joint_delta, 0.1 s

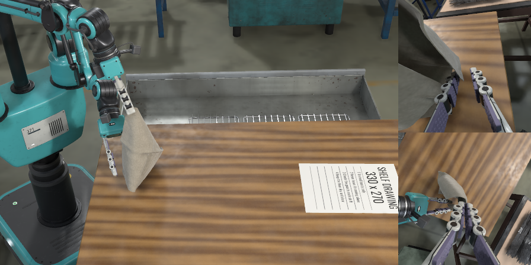R joints -21 25 88 0 72 -47, 643 61 430, 28 12 -95, 89 -39 22, 2. L joints -10 29 156 18 40 157, 613 21 200, 72 -33 -61, -42 -91 0, 25. Torso joints 113. Camera 1751 -562 1356, -61 48 -63, 64 77 -3

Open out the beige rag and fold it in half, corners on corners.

R500499500500500499498 L497522504496500504500
